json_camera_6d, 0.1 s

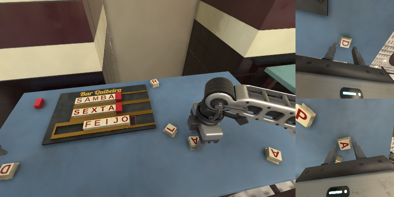R 165 135 468, 1 70 72, 5 71 -70, 48. L -428 179 386, 0 70 72, 14 71 -69, 48. Base. Head 0 46. Camera 468, 0 -70 -72
{"right": {"position": [0.165, 0.135, 0.468], "rotation": [0.999, -0.043, 0.033, 0.054, 0.715, -0.697], "gripper": 0.048}, "left": {"position": [-0.428, 0.179, 0.386], "rotation": [0.990, -0.105, 0.098, 0.143, 0.711, -0.689], "gripper": 0.048}, "base": [0.000, 0.000, 0.000], "head": [0.000, 0.801]}

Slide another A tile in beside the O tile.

{"right": {"position": [0.165, 0.145, 0.479], "rotation": [0.999, -0.042, 0.033, 0.054, 0.716, -0.696], "gripper": 0.048}, "left": {"position": [-0.428, 0.179, 0.386], "rotation": [0.990, -0.104, 0.097, 0.143, 0.711, -0.689], "gripper": 0.048}, "base": [0.000, 0.000, 0.000], "head": [-0.001, 0.800]}
